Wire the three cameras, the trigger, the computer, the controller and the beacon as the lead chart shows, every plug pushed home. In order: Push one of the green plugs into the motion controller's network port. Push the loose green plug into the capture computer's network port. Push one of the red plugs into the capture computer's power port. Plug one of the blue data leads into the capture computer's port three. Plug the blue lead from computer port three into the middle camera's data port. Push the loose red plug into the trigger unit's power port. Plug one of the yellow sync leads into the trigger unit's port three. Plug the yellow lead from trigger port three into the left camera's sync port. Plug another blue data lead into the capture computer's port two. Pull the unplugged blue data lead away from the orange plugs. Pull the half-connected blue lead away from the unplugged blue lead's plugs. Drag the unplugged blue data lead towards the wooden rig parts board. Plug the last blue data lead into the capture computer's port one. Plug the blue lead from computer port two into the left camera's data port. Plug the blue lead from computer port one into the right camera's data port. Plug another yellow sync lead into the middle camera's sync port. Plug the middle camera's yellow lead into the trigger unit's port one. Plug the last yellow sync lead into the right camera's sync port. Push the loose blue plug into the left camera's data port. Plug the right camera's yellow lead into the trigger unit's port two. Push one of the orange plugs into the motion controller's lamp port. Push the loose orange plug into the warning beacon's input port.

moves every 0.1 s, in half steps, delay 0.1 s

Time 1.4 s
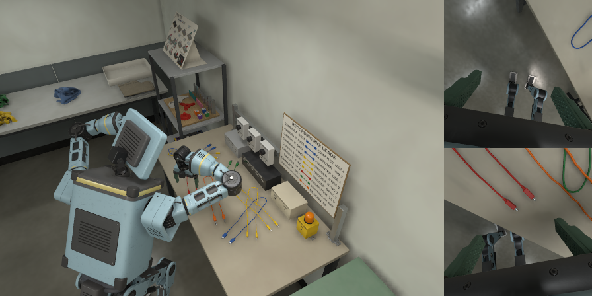C538 R438802551500600500593500463110e500758507 L367781601500600500593500463110e291739595

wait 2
R497500497500502503500
R493500495498506504500
R489500493496510508500
R484500493495512512500
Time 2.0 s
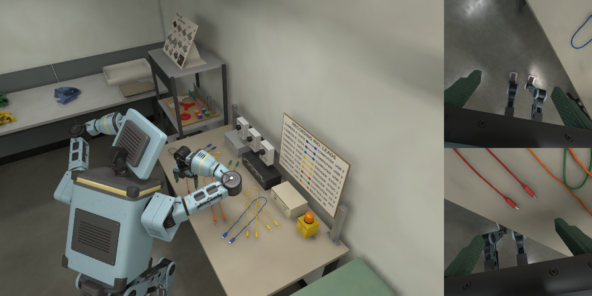C538 R437802550497600499591502459110e500758506 L367781601500600500593500463110e291739595

R481500490494516515500
R476498487493522519500e506500485
R470496483491526523500e506496482
R467492483489530525500
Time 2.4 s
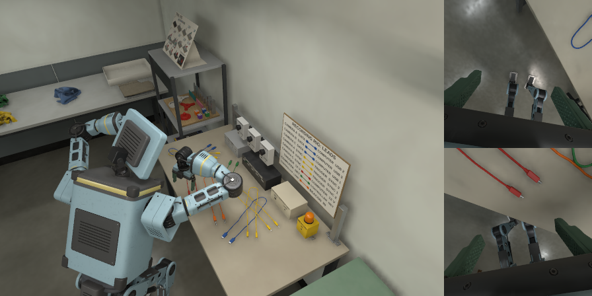C538 R432802547483598495583512446110e502758504 L367781601500600500593500463110e291739595

R463490481485534526500
R459486482481536530500
R456478482479540534500e509508479
R455472483474544535500e511504475
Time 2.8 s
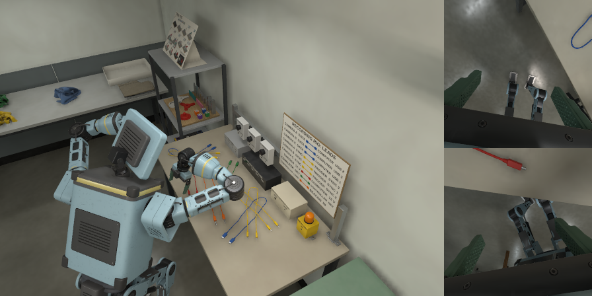C538 R423798544460591491561519423110e503760500 L367781601500600500593500463110e291739595

R453466485469548537500e511504475
R454458489464552541500
R458448494460554542500
R460440500454556542500
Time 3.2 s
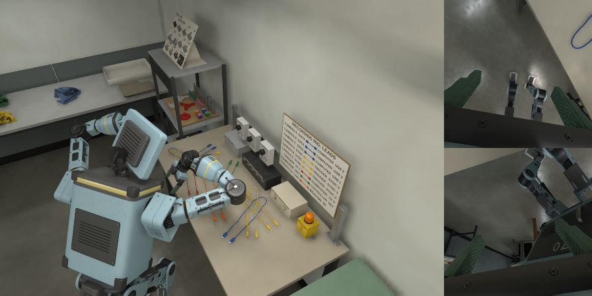C538 R414791541436576490529512405110e505761496 L367781601500600500593500463110e291739595

R464434504448556544500
R471428512444556548500e509504464
R480424520438558550500e509504458
R491420529431558551500
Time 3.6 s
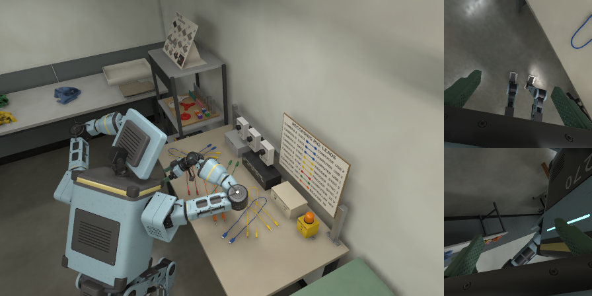C538 R407774544410543501484469406110e507763487 L367780601500600500593500463110e291738595

R504418536427554554500
R516418544423552558500
R530422551420552560500
R545430556418550564500
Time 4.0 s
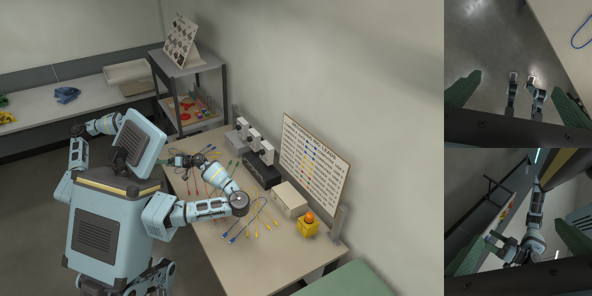C538 R409759551403513520477422441110e508765481 L367781601500600500593500463110e291738595

R559438560415546570500
R574448566414544575500
R589460568414546578500
R604476567415546582500
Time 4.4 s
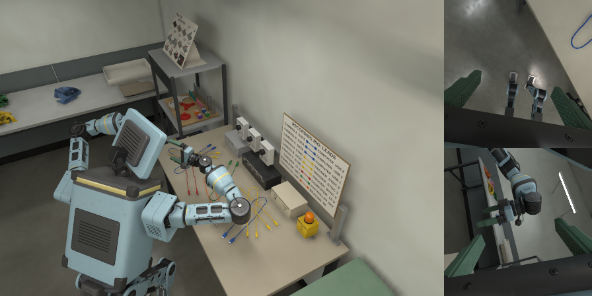C538 R425746566420486558524403509110e508766469 L367781601500600500593500463110e291738595

R616490562422548584500
R618504555433550578500
R613516543442548565500
R607522533452548551500
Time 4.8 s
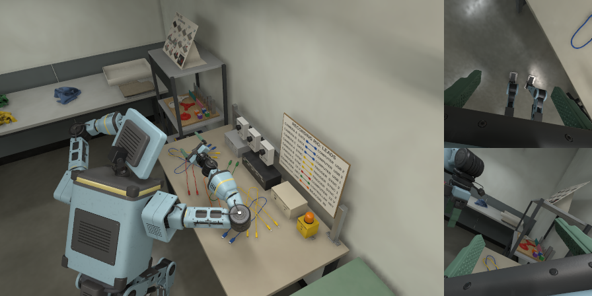C538 R450746578456487589578446531110e508767461 L367781601500600500593500463110e291738595

R599526521459546538500
R589532509461544528500
R580538498461540522500
R571542487460536518500
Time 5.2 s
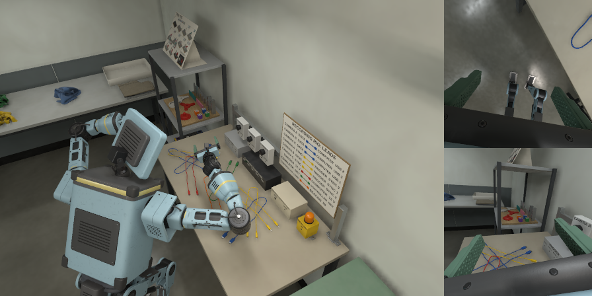C538 R470753580487508599596475514110e507766457 L367781601500600500593500463110e291738595

R562546477459532516500
R549548469459528516500
R540550461459526514500
R532550454458522512500
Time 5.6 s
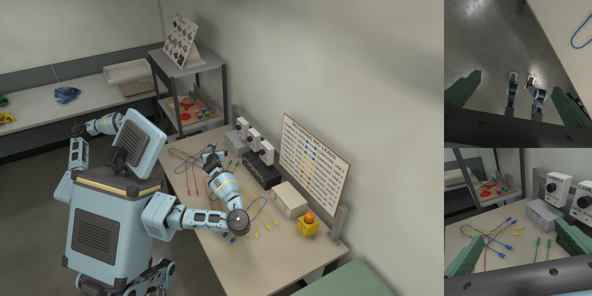C538 R481763573506537593599489498110e506765455 L367781601500600500593500463110e291738595

R523548449458518512500
R516546445459514511500
R511542441461510510500
R505536441462508508500
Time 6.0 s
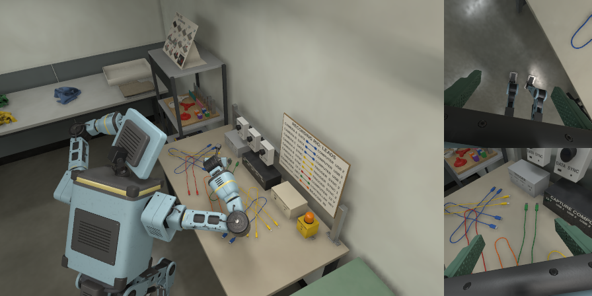C538 R484773561511563577599496490110e506765453 L367781601500600500593500463110e291738595

R501532442462506508500
R498528442465506508500
R496522443468504506500
R495518444470502505500
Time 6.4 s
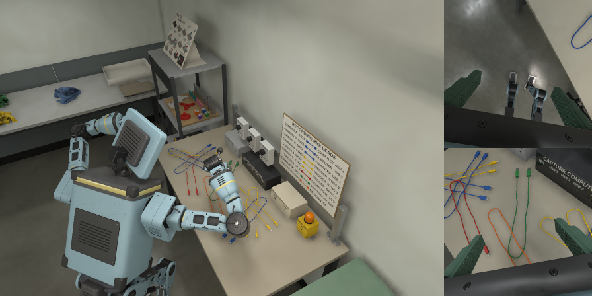C538 R484779549509581558599498486110e505764451 L367781601500600500593500463110e291738595

R494516450473500505500
R495512454477498504500
R496508459480498504500
R496506464483500504500
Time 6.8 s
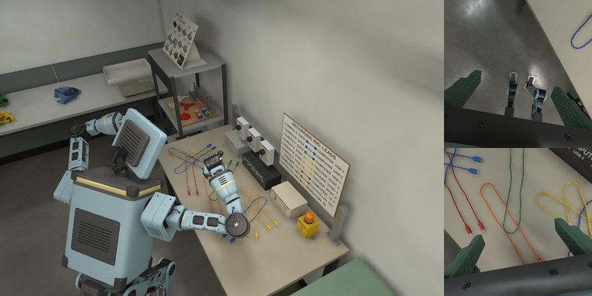C538 R483782539506590543599499487110e505764450 L367781601500600500593500463110e291738595

R497506471486500502500
R496504477488498502500
R496502483491498502500
R498500488494500500500
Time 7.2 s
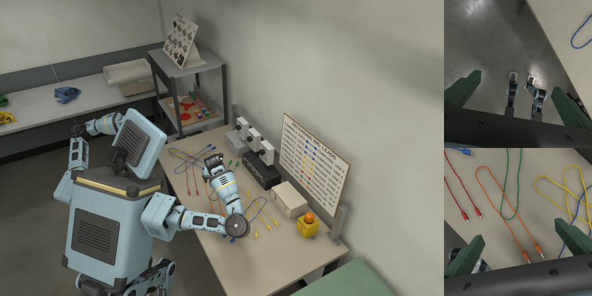C538 R482782533504593535599500488110e505764450 L367781601500600500593500463110e291738595

R499500496497500500500
hold
hold
B500500499
B501498493
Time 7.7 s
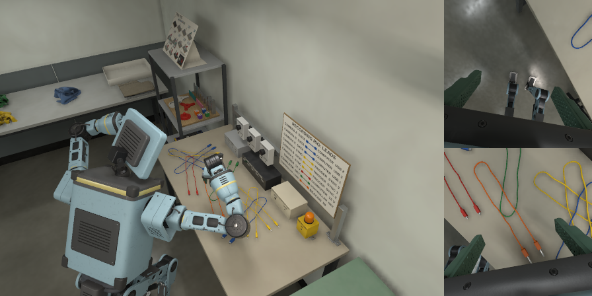C538 R482782533504594534599500488110e505764450 L367781601500600500593500463110e291738595

B503495482
B504491469
B506488458
B507485448
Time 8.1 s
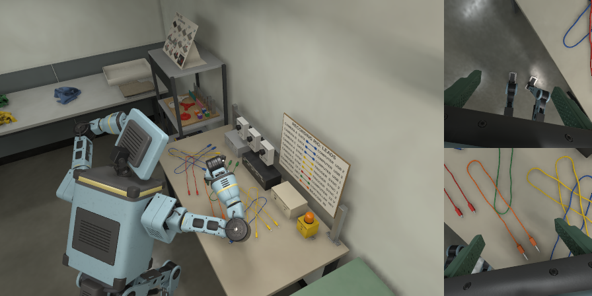C538 R488782525506594534598500482110e506764438 L378781601500600500590500457110e305738601

B508483439
B509480432
B510479426
B510478423
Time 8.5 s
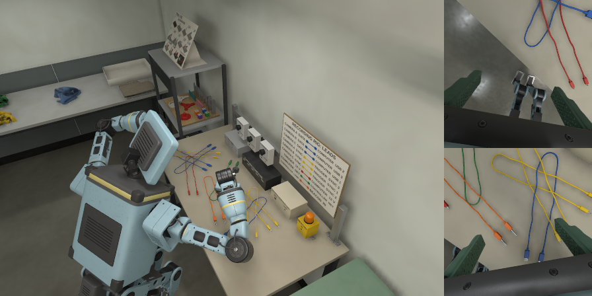C538 R503782500513594532593500464110e504764410 L409781595500600500581500441110e339738609

B510477421
B510477422
B510478424
B509480429
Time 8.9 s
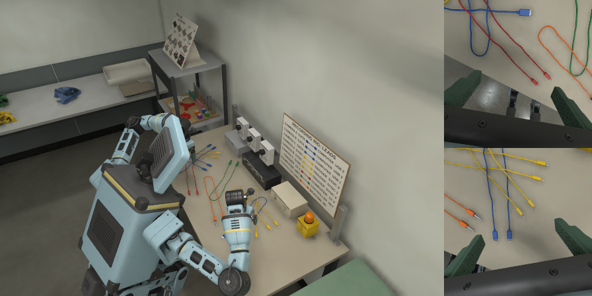C538 R515783466520594528582500443110e495764378 L446781580500600500565500424110e381738610

B508482436
B508484444
B507487453
B505490464
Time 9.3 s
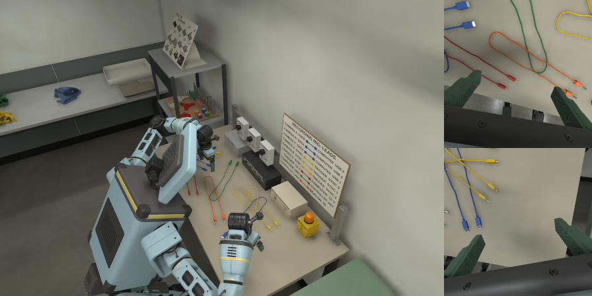C538 R519782437524594524570500429110e484764356 L471780563500600500550500413110e411738605

B503494476
B501497489
hold
hold
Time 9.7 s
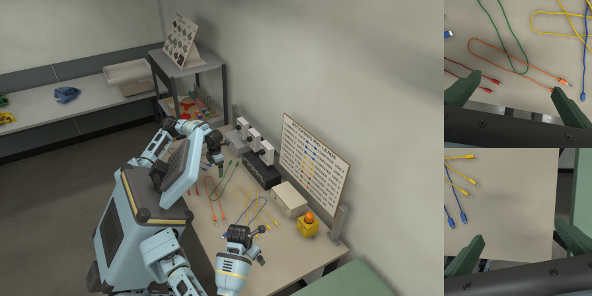C538 R519782428526594523566500425110e480764351 L479781556500600500544500410110e419738602

hold
hold
L509498516502498499460
L517498535503494495460
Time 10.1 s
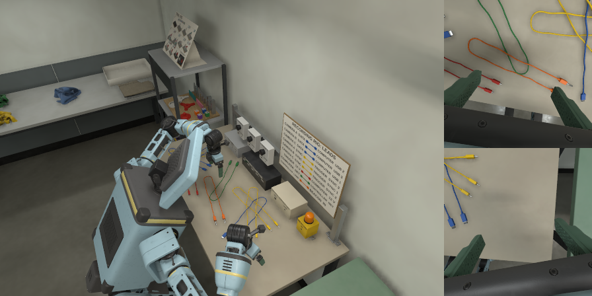C538 R519782428526594523566500425110e481764351 L479781556500600500544500410110e418738602

L529506559508488491460
L538518573512482487460
L539530574515478484460
L535538570520474483465
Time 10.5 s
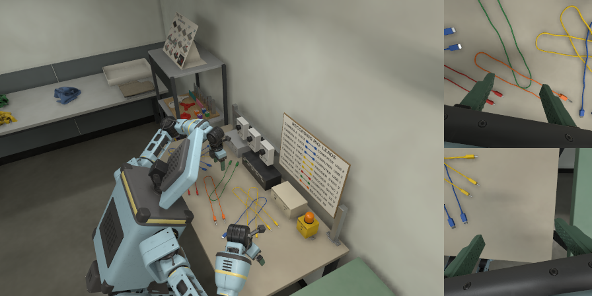C538 R518782428526594523566500425110e481764351 L485782567506600506552502414064e417740604

L533542567521472482500e491508508
L532542565523474481500
L530542566523474481500
L531542568521474482500
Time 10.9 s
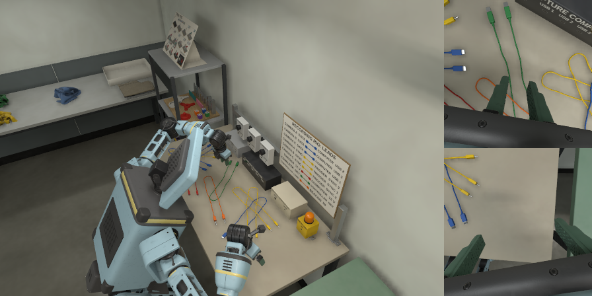C538 R519782428526594523566500425110e481764351 L493791583518595525570506428029e416744606

L533542567521474482500
L532542565521474482500
L530542564520474480500e516516497
L530540566520474480500
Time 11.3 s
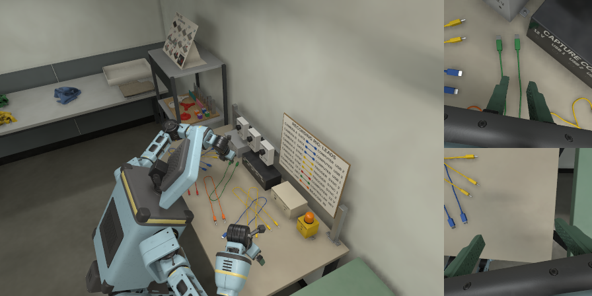C538 R519782428526594523566500425110e481764351 L500800598523588542583505444029e418748606

L530538564521474482500
L527540556520476483500
L521536537512486490500
L513532518506494495500
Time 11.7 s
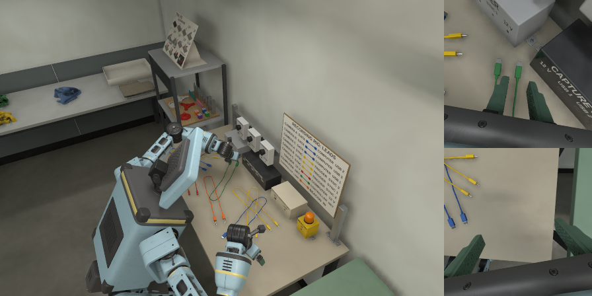C538 R519783428526594523566500425110e480764351 L506809610525578558592500461029e422753605

L507518505
hold
L500500500
hold
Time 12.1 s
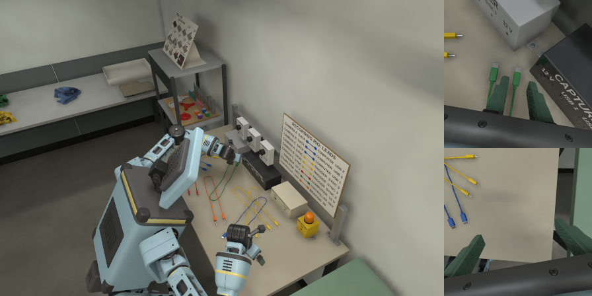C538 R519782428526594523566500425110e480764351 L508812612525576560592500462029e423755605

hold
hold
L502514506
L506530513
L510546521e509516498
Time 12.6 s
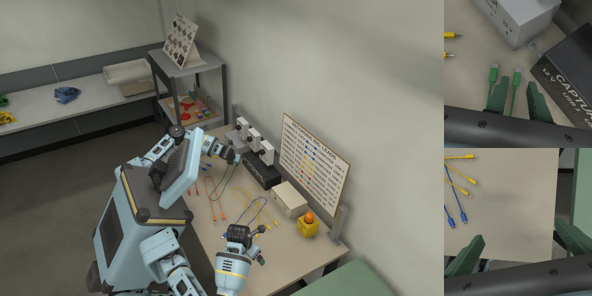C538 R518782428526594523566500425110e480764351 L508815613525576560592500462029e424756605

L509550523498498501500
L507540518
L505528512
L502522509
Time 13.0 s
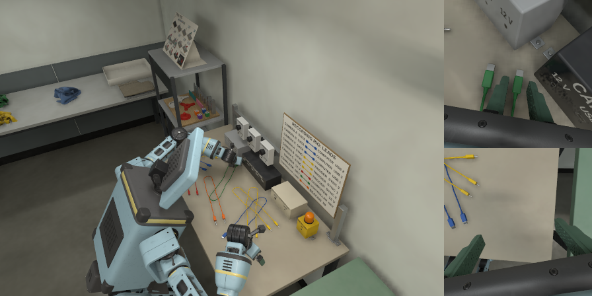C538 R519782428526594523566500425110e481764351 L510824617524577559593500463029e426760604

L502520509
L504518507
L502518506
L502520506
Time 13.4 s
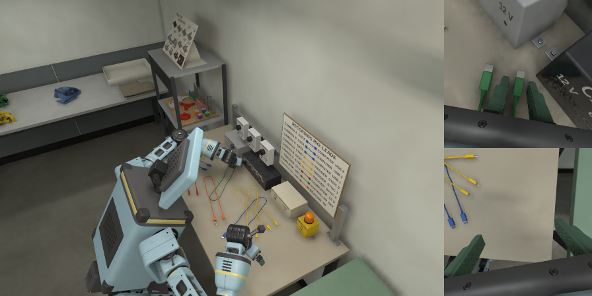C538 R518782428526594523566500425110e481764351 L510825618524577559593500463028e426762604

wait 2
L502510506
L501502504
L500502497
L499504493500500500471
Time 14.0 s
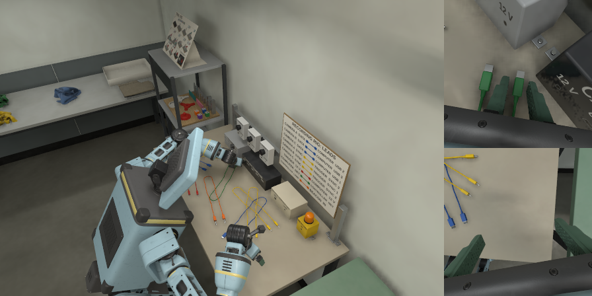C538 R519783428526594523566500425110e481764351 L510825618524577559593500463029e426762604

L498504491
hold
hold
hold
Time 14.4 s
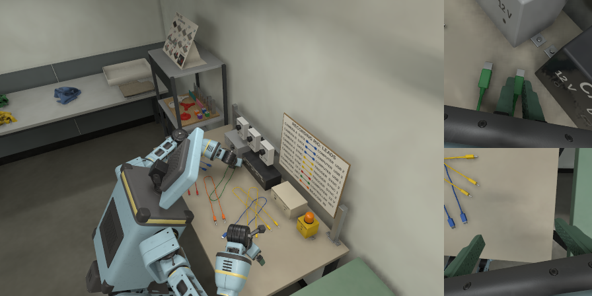C538 R519782428526594523566500425110e481764351 L510825617524577559593500462013e426762604

hold
L493484498
L488458495e488472505
L485424489e483456504
L486408478500502500500e481452503
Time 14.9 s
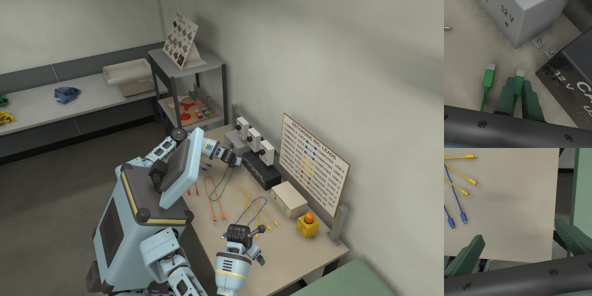C538 R519783429526594523566500425110e481764351 L509822616524577559593500462013e425759605

L502414453500510500500e493458495
L520438428501516502500e513466484
L540466408501522502500e535480473
L551488399500526500500e545490467
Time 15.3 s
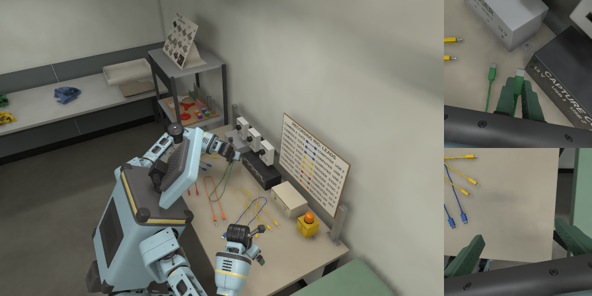C538 R518782428526594523566500425110e480764351 L510804604529577557589500454013e426750602

L554502397498526501500e551498462
L554500397500528500500e550500460
L554500397499528498500e548496457
L553500395499528498500
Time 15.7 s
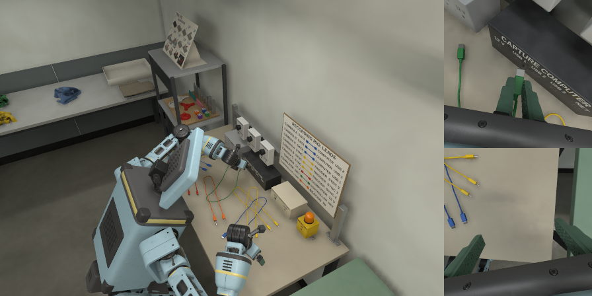C538 R519782428526594523566500425110e481765351 L521803582540577550578501438013e436749593

L554500394500526500500
L554500397500526500500
L554500397500528500500e543500445
L551502396499528498500e543504443
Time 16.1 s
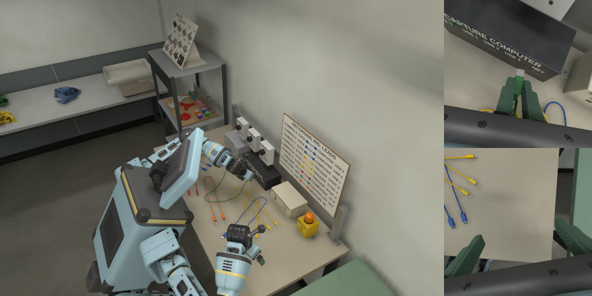C538 R519782428526594523566500425110e481765351 L531803562547577543566501425013e444750585

L551508396499526498500e542508438
L549522400500524500500
L543542414500520500500
L532558433499514498500
